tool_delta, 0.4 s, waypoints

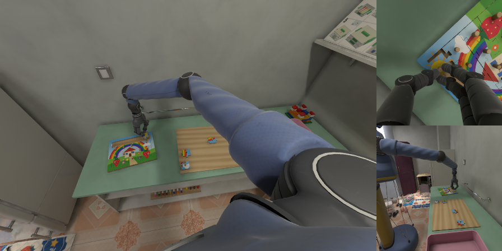R -347 838 752, 0 100 1, -45 1 -89, 0, tips 0 -11 176, 15 14 178, -15 5 175. Base. Head -31 45. Camera 900, 0 71 70, 100 0 0

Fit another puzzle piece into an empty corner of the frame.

R501499500t500507497i500490496m500500500 B500500500
